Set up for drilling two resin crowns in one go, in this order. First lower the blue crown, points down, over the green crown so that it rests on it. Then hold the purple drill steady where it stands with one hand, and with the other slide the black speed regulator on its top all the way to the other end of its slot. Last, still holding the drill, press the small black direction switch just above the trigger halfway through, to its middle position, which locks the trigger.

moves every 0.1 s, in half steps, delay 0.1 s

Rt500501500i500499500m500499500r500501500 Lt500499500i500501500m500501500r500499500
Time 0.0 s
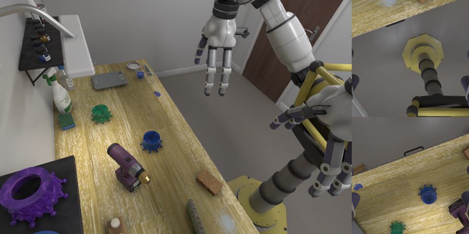C546 R547608426500600500510500400202t529383735i529616735m471616735r471384735e612545522 L610612331500600500490500599202t529617735i529383735m471383735r471617735e649551222

R498504498t500503501i500496501m500496501r500504501 L494502500500502502500t500497501i500504502m500504502r500496502
R494508496500498504500t500510503i500486504m500486504r500514504 L482506498500504506500t500490503i500514505m500514505r500485505
R484518492498496508500t500502501i500497501m500497501r500503501 L462514494502508514500t500498501i500503501m500503501r500497501
R474528486496496512500t500509502i500486504m500486504r500514504 L444522490504514520500t500492502i500513503m500513503r500487503
R466540482494494516500t500499498i500502497m500502497r500498497 L428528485504518526500t500501498i500496497m500496497r500504497e502528472
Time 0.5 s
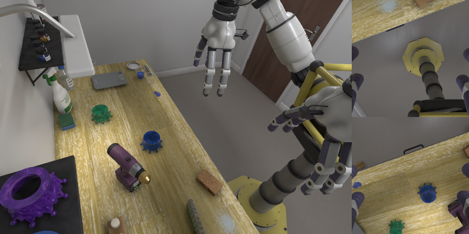C546 R546610425497600500511500401192t529390737i529607737m471607737r471393737e612546522 L605613331495600500493500600192t529610737i529392738m471392738r471607738e648552222

R460546478494492520500t500500498 L418532485504520530500t500500498i500497497m500497497r500503497e504530470
R458550478494492524500t500499497i500505496m500505496r500495496 L414532485504520532500t500500498i500495497m500496497r500504497e506536464
R456550476492492524500t500502500i500499500m500499500r500501500 L414530485504520534500t500496499i500501498m500501498r500499498e506542462
R454554474492492524500t500511502i500485503m500485503r500515503 L414532483504520534500t500494499i500503499m500503499r500497499e508546458
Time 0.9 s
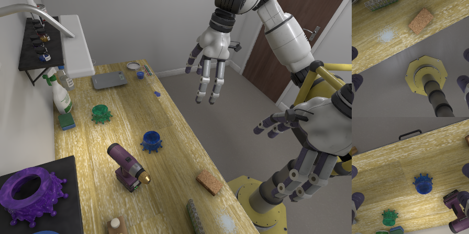C546 R537619421485599496516499401191t529391735i529608735m471608735r471392735e610549524 L589619329477597504507497600193t529609735i529391735m471391735r471609735e648558216

R452556474492490526500t500506500i500495500m500495500r500505500 L416532483504520534500t500495500i500504500m500504500r500496500e510550456
R454554476492490526500t500503499 L416532483506520534500i500505500m500505500r500495500e512554454
R456552476492490526500i500501498m500501498r500499498 L414532483506520534500t500498500i500505500m500505500r500495500e512558454
R454552476492492524500t500501499i500498499m500498499r500502499 L414532483506520532500i500504500m500505500r500495500e514560454
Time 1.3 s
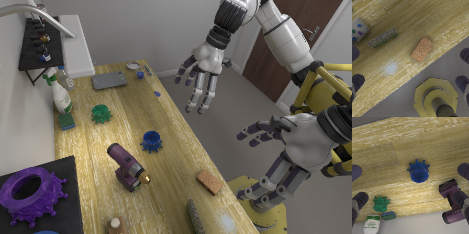C546 R527631415469595491523498403176t529399735i529601736m471601736r471400736e608553527 L570626326458590511522499597182t529603735i529395735m471396735r471604735e648568208

R454556476492492524500t500504500i500496500m500496500r500504500 L414536483506520532500t500497500i500504500m500504500r500495500e516564454
R454556476492490526500t500506500i500496500m500496500r500504500 L414536481506520534500i500504500m500504500r500495500
R454554476490490526500i500495500m500495500r500505500 L414534483506520536500t500496500i500504500m500505500r500495500
R454554476490490524500t500503500 L412534481506520534500t500495500i500504500m500505500r500495500
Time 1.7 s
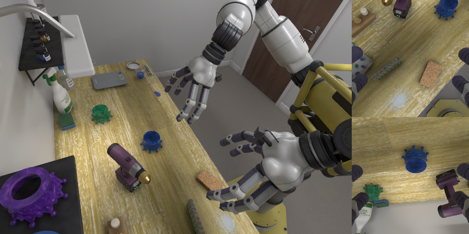C546 R517641409455588484529498404170t529402735i529597735m471597735r471403735e605557529 L551632323443580521537502593173t529600735i529401735m471402735r471598735e650580200

R454552476492492524500t500503500i500495500m500495500r500505500 L414534481506520534500i500505500m500505500r500495500e518570464
R454554478492492524500i500495500m500495500r500505500 L412534481506520534500t500492500i500505500m500505500r500495500e520568464
R454556476492490524500t500504500i500495500m500495500r500505500 L412534481506520534500t500497500i500505500m500505500r500495500e518570466
R458556478494490522500i500495500m500495500r500505500 L412536481506520534500t500493500i500505500m500505500r500495500e514570472
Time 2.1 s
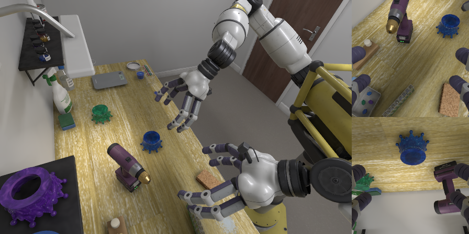C546 R506652404443579477535499406159t529406735i529591735m471591735r471409735e601564529 L533638320431565532549510587161t529593735i529407735m471408735r471592734e652594194

R464556482494494518500t500504500i500495500m500495500r500505500 L412536481506520534500t500498500i500505500m500505500r500495500e512572474
R470550484494496514500t500503500i500495500m500495500r500505500e470564508 L414536479508520534500t500493500i500505500m500505500r500495500e506566482
R474550488t500505500i500495500m500495500r500505500e464580512 L416538481508518532500t500498500i500505500m500505500r500495500
R476548492498498504500t500505500i500495500m500495500r500505500e470572508 L424540489506516526500t500497500i500505500m500505500r500495500
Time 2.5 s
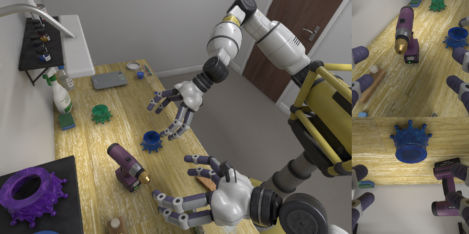C546 R498663399435571472540500408149t529411735i529586735m471586735r471414735e596573529 L514644317425549544558519579150t529587735i529412735m471414735r471586734e653606190

R480538494t500505500i500495500m500495500r500505500 L442540497504510520500t500498500i500505500m500505500r500495500
R488530496t500504500i500495500m500495500r500505500 L462534502502504512500t500492500i500505500m500505500r500495500
R492520498t500506500i500489500m500489500r500511500 L478524504502500506500t500497500i500505500m500504500
R496512500t500503500i500498500m500498500r500502500 L488514502t500497500i500504500m500503500
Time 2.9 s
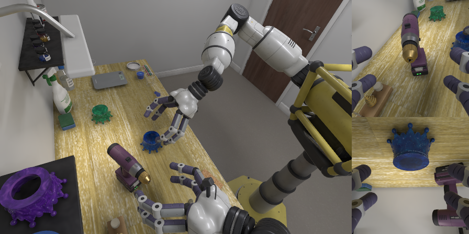C546 R494671398435570471541500409137t529417734i529580734m471580734r471420734e591583529 L502652317423537552562525574139t529582735i529418734m471420734r471580734e650614191

Rt500503500 Lt500499500
Rt500502500 Lt500501500i500503500m500503500r500497500
Lt500495500i500510500m500510500r500490500
Rt500502500i500499500m500499500r500501500 Lt500499500i500502500m500502500r500498500
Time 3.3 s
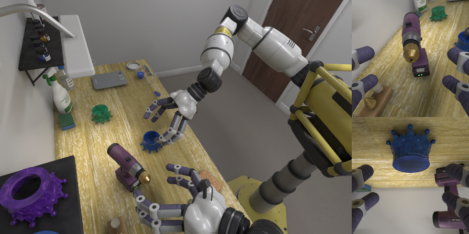C546 R494672398434569471541500409130t529421734i529577734m471577734r471423735e590584529 L500654317423536552562526574132t529580735i529422734m471422734r471578734e649616191

R498502498t500503500i500496500m500496500r500504500 Lt500494500i500506500m500506500r500494500
R494506498t500507500i500490500m500490500r500510500e494516502 Lt500501500i500501500m500500501r500500501
R488514494t500505500i500496500m500496500r500504500e488524496 Lt500496500i500501500m500501500r500499500
R482524492t500499500 Lt500500499i500502500m500502500r500498500
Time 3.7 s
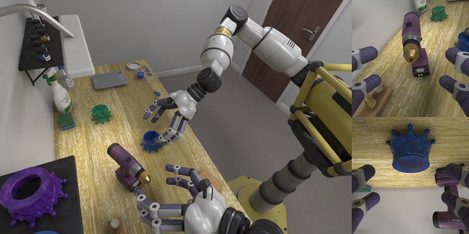C546 R493673397434570471541500409123t529425734i529573734m471573734r471427734e590585529 L500654317423536552562526574122t529576735i529429734m471429735r471571735e649616191

R478530488t500503500i500494500m500494500r500506500 Lt500496500i500507500m500507500r500493500
R476532488t500504500i500497500m500497500r500503500 L500500500t500495500i500503500m500503500r500497500
R476532490i500496500m500496500r500504500 Lt500494500i500503500m500503500r500497500
R478530490t500501500 Lt500495500i500502500m500502500r500498500
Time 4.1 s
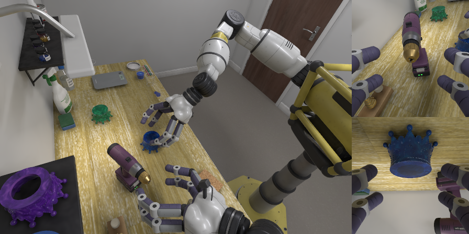C546 R489679395435570471541500409113t529429734i529568734m471568734r471433734e586590526 L500654317423537552562526574114t529572734i529433734m471433735r471567735e649616191

R482524492t500504500i500493500m500493500r500507500e488530492 Lt500495500i500504500m500504500r500496500
R488516494t500505500i500496500m500496500r500504500 Lt500495500i500503500m500503500r500497500
R494510498t500505500i500498500m500498500r500502500 Li500505500m500505500r500495500
Rt500504500i500495500m500495500r500505500 Lt500493500i500511499m500511499r500489499
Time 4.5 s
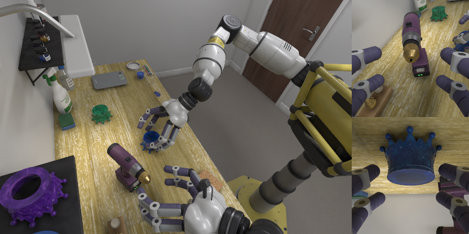C546 R485684394435570471541500409104t529434734i529563735m471563735r471437735e584596524 L500654317423537552562525574105t529566734i529436734m471436735r471564735e649616191

Rt500501500i500501500m500501500r500499500 Lt500499500i500500501m500500499r500500499
Rt500501500i500499500m500499500r500501500 Lt500499500i500499500m500499500r500501500
Rt500512500i500488500m500488500r500512500 Lt500499500
Ri500488500m500488500r500512500 Lt500499501
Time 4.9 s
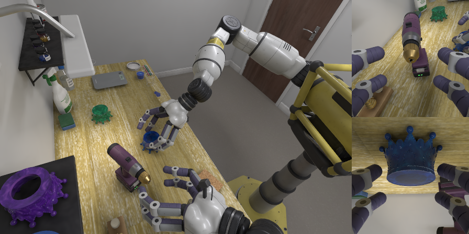C546 R485684393434570471541500409100t529437734i529562735m471562735r471438735e584596524 L500654317423536552562526574097t529562734i529439735m471439734r471561734e649616191

Rt500512500i500488500m500488500r500512500 Lt500499500
Rt500499500i500499500m500500499r500500499
Rt500503499i500494499m500496499r500504499
Rt500508498i500487497m500490498r500510498
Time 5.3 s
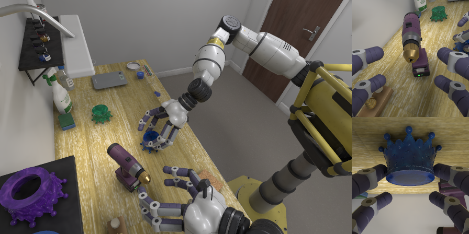C546 R485684393434569471541500409080t529447735i529553735m471550734r471450734e584596524 L500654317423536552562526574096t529561735i529439734m471439734r471561734e649616191

Rt500511498i500485497m500487498r500513498
Rt500514498i500482497m500486498r500514498
Rt500515498i500481497m500490498r500510498
Ri500480497
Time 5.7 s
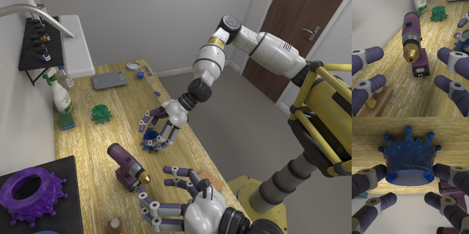C546 R485684393434569471541500409078t529448734i529551734m471538732r471462732e584596524 L500654317423536552562526574096t529561734i529439734m471439734r471561734e649616191

hold
hold
R500490498 Li500501500m500501500r500499500
R498478500 Lt500496500i500505500m500505500r500495500
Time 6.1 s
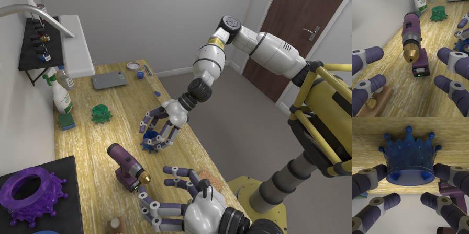C546 R485684393434570471541500409077t529449735i529552735m471532731r471468731e584596524 L500654317423536552562526574096t529561734i529439734m471439734r471561734e649616191

R492460504 Lt500495500
R480444514t500513497i500480496m500501500r500499500e510472506 Lt500495500i500505500m500505500r500495500
R460434526e512468506 Lt500495500i500505500m500505500r500495500
R440430535e512472508 Lt500495500i500505500m500505500r500495500
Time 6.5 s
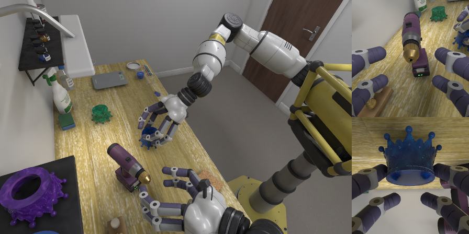C546 R482675395434569471541500409077t529449735i529552735m471533731r471468731e585593524 L500653317423536552562525574086t529556734i529444734m471444735r471556734e649616191

R426440543e508484506 Lt500495500i500505500m500505500r500495500
R414448547498502500500e504492502 Lt500496500i500505500m500505500r500495500
R410470551500506500500e498504496 Lm500504499
R406486555500508502500e492512490 Lt500494499i500509498m500510498r500490498
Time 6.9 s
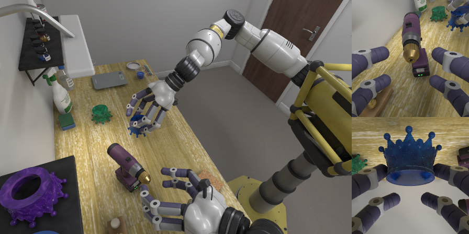C546 R466664404435570471540499409077t529449734i529552735m471533731r471467731e587589525 L500654317423536552562526574075t529550734i529450735m471449735r471551735e649616191

R402496557500508502500 Lt500498500i500503500m500503500r500496500
R401498559500508504500 Lt500501500i500499500m500499501r500501500
R402498557500508504500 Li500496501r500504501
R400502557500508504500e482524472
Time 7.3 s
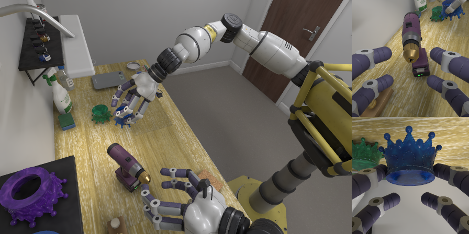C546 R446663416434571474536499407077t529449734i529552735m471533731r471467731e584593522 L500653318423537552562526574070t529548734i529453734m471453734r471547734e649616191

R402500555500508504500
R402500557500510504500
R408502553
R418510547502508504500
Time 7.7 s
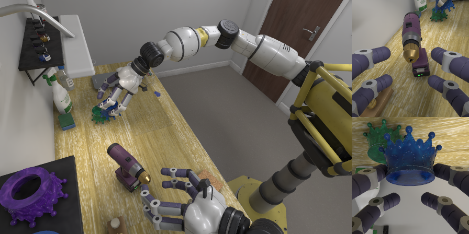C546 R426663428434571476533498405077t529449734i529552735m471533731r471467731e580599515 L500653317423537552562526574072t529549734i529451734m471452735r471548734e649616191

R428514541
R440514531
R456514526
R474510514
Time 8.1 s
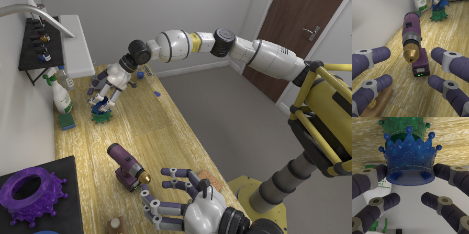C546 R412665436433571477531498405077t529449734i529552735m471533731r471467731e575607505 L500654317423537552562526574072t529549734i529451734m471452735r471548734e649616191

R488504508
R496500500
hold
hold
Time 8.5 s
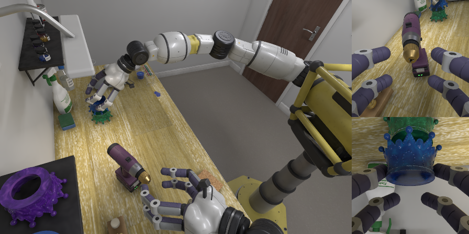C546 R409666437432570478530499405077t529449734i529552735m471533731r471467731e575609503 L500653317423536552562526574072t529549734i529451734m471452735r471548734e649616191

hold
hold
R500504498
R500510498
R500520498
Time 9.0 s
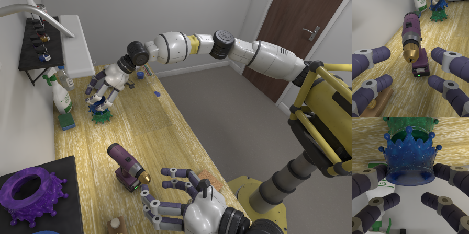C546 R409666437432570478530500405077t529449734i529552735m471533731r471467731e575609503 L500654317423536552562526574072t529549734i529451734m471452735r471548734e649616191

R502526498
R502526498
R500520498
R500512500
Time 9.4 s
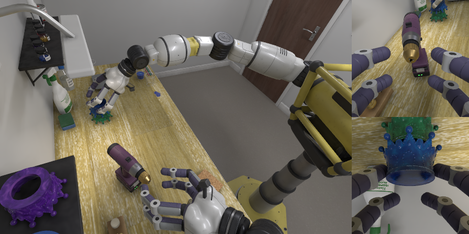C546 R409671437432570479530500405077t529449734i529552735m471533731r471467731e574611503 L500654317423536552562525574072t529549734i529451734m471452735r471548734e649616191

R500508500t500510498i500484497m500499500r500501500
R500504502t500503499i500495499m500499500r500501500
Rt500499500i500501500m500501500r500499500
Rt500497500i500503500m500504500r500496500
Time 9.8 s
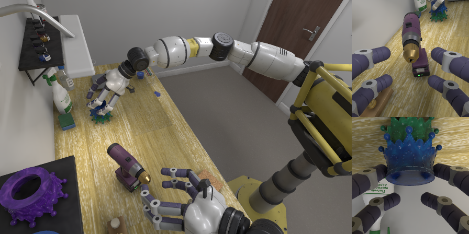C546 R409673437432570478530500405079t529448734i529553735m471533731r471468731e574612503 L500653317423536552562526574072t529549734i529451734m471452735r471548734e649616191

Rt500495500i500505500m500506500r500494500
Rt500489500i500510500m500521502r500479502
Rt500494500m500521503r500479503
Rt500499500i500502500m500517503r500483503
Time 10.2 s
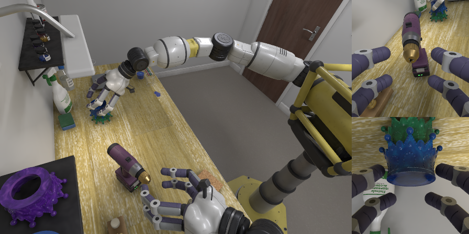C546 R409673437432570478530500405095t529440735i529560735m471546732r471454732e574612503 L500654317423536552562525574072t529549734i529451734m471452735r471548734e649616191

Ri500497499
Ri500496500m500503501r500497501
Rm500502500r500498500
hold
hold
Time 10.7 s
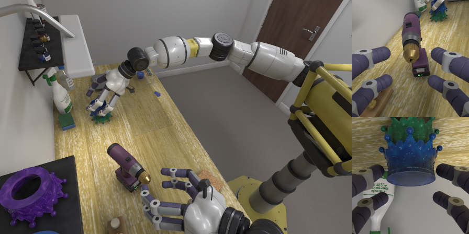C546 R409673437432570478530500405093t529441734i529559735m471558735r471442735e574612503 L500654317423536552562526574072t529549734i529451734m471452735r471548734e649616191

R504494500t500498500i500503500m500503500r500497500
R506484502t500496500i500504500m500504500r500496500
R512470502
R518462502500498502500t500498500
R526464494504492504500
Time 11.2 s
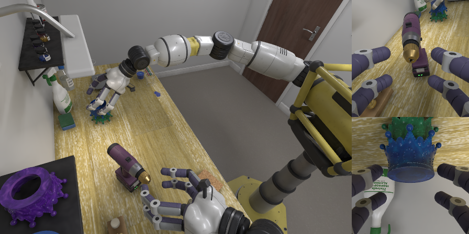C546 R410670437431570479530500405099t529438734i529562735m471562734r471438734e575610505 L500653317423536552562525574072t529549734i529451734m471452735r471548734e649616191

R534468484506484508500r500499500
R542478470508476512500e522476554
R546484462510470516500e524482558
R548484456510468518500e520494554 L494502506
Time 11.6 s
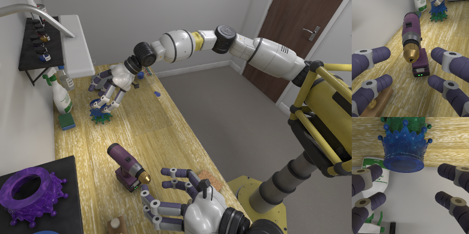C546 R417664434429566475539506408100t529437734i529562735m471562734r471438734e578605514 L500654317423536552562525574072t529549734i529451734m471452735r471548734e649616191

R548486454510466518500 L484508510
R548484454510466518500 L470514520
R548486458510466518500 L462520526
R548486456510466518500 L456522532500500502500
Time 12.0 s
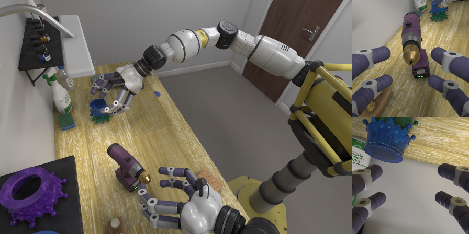C546 R427660424427559464556521420100t529437734i529562735m471562734r471437734e582603525 L497655319423537552562525574072t529549734i529451734m471452735r471548734e646616193

R546488456510466518500 L454522532
R546486456510466518500 L456522530
R546486456510468516500 L460520528
R546484458510468518500e510512524 L466516524
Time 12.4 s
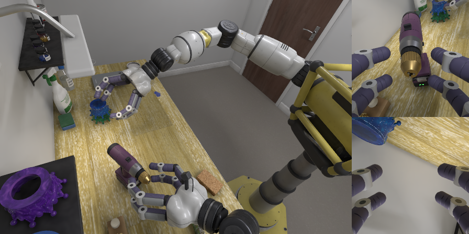C546 R437657414429552453569536437100t529437734i529562735m471562734r471437734e585605532 L488660326423536552562526574072t529549734i529451734m471452735r471548734e636620199

R546486456510466518500e508512520 L474514518500500500500
R544486458508466518500 L482510512
R544484458508468516500 L488504506
R546486456510468518500
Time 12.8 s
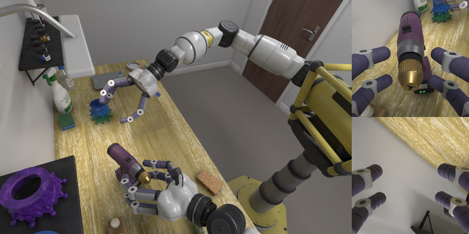C546 R447653405435547441575550457100t529437734i529562735m471562734r471437734e587606536 L482662330423536553562526574072t529549734i529451734m471452735r471548734e631621204

R546486454510468518500 Lt500495500i500506500m500506500r500494500
R544486454510466518500 Lt500489500i500512500m500512500r500488500
R544486456510466518500 Lt500489500i500512500m500512500r500488500
R542486456510468518500 Lt500489500i500512500m500512500r500488500
